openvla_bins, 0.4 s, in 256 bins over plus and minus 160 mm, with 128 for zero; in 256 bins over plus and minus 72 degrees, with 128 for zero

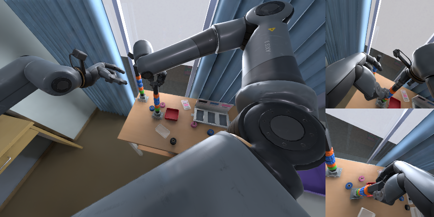R -40 -134 612, -14 67 73, 68 -47 56, 23, tips 17 28 123, 25 67 125, 6 67 124, -14 43 56. L -175 -133 465, 74 15 66, 39 70 -60, 33, tips 17 -12 124, 27 -80 125, 6 -44 75, -13 -40 67. Base. Head -27 56. Camera 766, 0 -56 -83

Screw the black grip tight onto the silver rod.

128 128 128 129 134 137 23 126 115 133 129 135 130 128 133 130 128 128 128 128 128 128 128 128 128 89 128 128 128 128 128 128 128 128 128 128 128 128 128 128 128 128 128
